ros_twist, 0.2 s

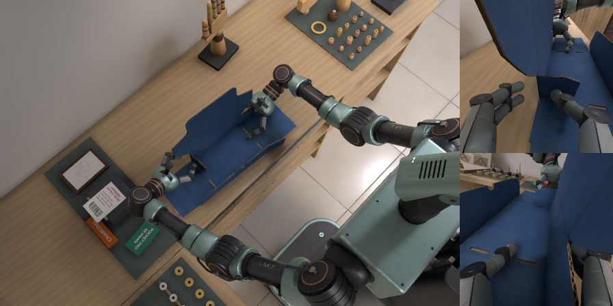R 591 -41 23, 0 91 -41, 97 10 22, 59, tips 0 -38 145, 12 38 147, -12 38 146. L 633 182 48, 16 -87 -47, -99 -13 -11, 42, tips 0 32 145, 12 -27 146, -12 -27 146. Base. Camera 158 432 1402, 27 -26 -93, -71 -71 -1

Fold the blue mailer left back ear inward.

right_twist: {linear: {x: 0.000, y: 0.000, z: 0.000}, angular: {x: 0.00, y: 0.00, z: 0.00}}
right_gripper: {position: 0.065}
right_thumb: {thumb_x: 0.000, thumb_y: 0.000, thumb_z: 0.000}
right_index: {index_x: 0.000, index_y: 0.000, index_z: 0.000}
right_middle: {middle_x: 0.000, middle_y: 0.000, middle_z: 0.000}
left_twist: {linear: {x: -0.061, y: 0.141, z: 0.005}, angular: {x: 0.02, y: -0.03, z: 0.00}}
left_gripper: {position: 0.044}
left_thumb: {thumb_x: 0.000, thumb_y: -0.008, thumb_z: 0.001}
left_index: {index_x: 0.000, index_y: -0.005, index_z: 0.000}
left_middle: {middle_x: 0.000, middle_y: 0.000, middle_z: 0.000}
cmd_vel: {linear: {x: 0.000, y: 0.000}, angular: {z: 0.00}}
